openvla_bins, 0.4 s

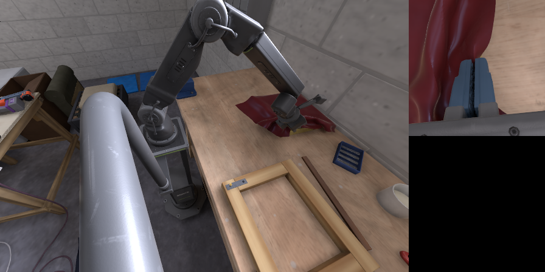R 371 -49 576, 66 28 70, 33 73 -59, 2. Camera 501, 0 -63 -78

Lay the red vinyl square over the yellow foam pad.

137 164 129 128 134 136 0
